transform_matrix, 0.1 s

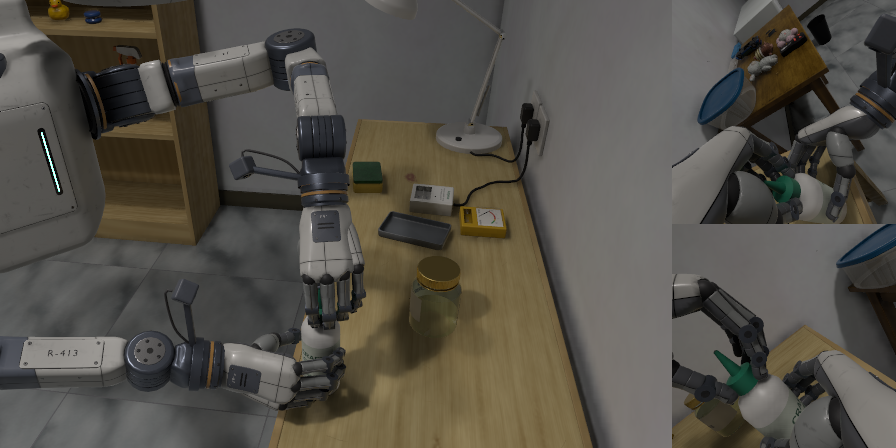R 487 250 75, -15 95 -29, 99 16 1, 45, tips 15 15 124, 20 75 125, 5 76 125, -12 75 121, -28 72 109. L 485 250 139, 1 1 -100, -85 53 0, 19, tips 16 -29 124, 21 -63 126, 4 -63 126, -12 -56 122, -28 -58 110. Camera 951 -73 642, -67 50 -55, 60 80 0
right matrix: -0.054 0.988 -0.147 0.487 0.281 0.157 0.947 0.250 0.958 0.010 -0.286 0.075; gripper: 0.045; thumb: 0.015 0.015 0.124; index: 0.020 0.075 0.125; middle: 0.005 0.076 0.125; ring: -0.012 0.075 0.121; little: -0.028 0.072 0.109
left matrix: -0.534 -0.846 0.010 0.485 -0.846 0.534 0.011 0.250 -0.014 -0.003 -1.000 0.139; gripper: 0.019; thumb: 0.016 -0.029 0.124; index: 0.021 -0.063 0.126; middle: 0.004 -0.063 0.126; ring: -0.012 -0.056 0.122; little: -0.028 -0.058 0.110

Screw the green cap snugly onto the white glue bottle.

right matrix: -0.071 0.973 -0.218 0.488 0.280 0.229 0.932 0.250 0.957 0.005 -0.289 0.075; gripper: 0.030; thumb: 0.017 0.048 0.116; index: 0.020 0.059 0.122; middle: 0.005 0.065 0.122; ring: -0.012 0.071 0.121
left matrix: -0.786 -0.619 -0.001 0.484 -0.619 0.786 0.008 0.252 -0.004 0.007 -1.000 0.137; gripper: 0.005; thumb: 0.017 -0.057 0.113; index: 0.020 -0.046 0.119; middle: 0.005 -0.053 0.121; little: -0.027 -0.058 0.110
